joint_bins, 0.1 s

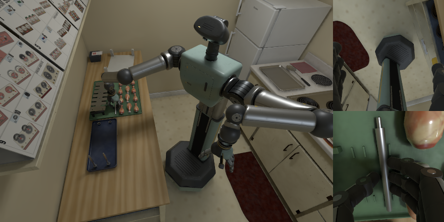R joints 83 13 119 77 63 0 30, 419 -586 23, -2 1 -100, -85 52 2, 11, tips 0 -22 145, 23 7 145, 0 7 144, -23 7 145. L joints 156 67 -140 138 -84 24 -90, 354 341 331, 0 0 -100, 48 -88 0, 126, tips 0 76 145, 23 -74 147, 0 -74 147, -23 -74 147. Torso joints 869. Base. Camera 800 462 1106, -46 -49 -74, -74 67 1

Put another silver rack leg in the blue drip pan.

128 128 128 128 128 128 128 13 128 128 128 128 126 127 128 126 127 128 124 126 128 128 128 128 128 128 128 255 128 128 128 128 128 128 128 128 128 128 128 128 128 128 128 128
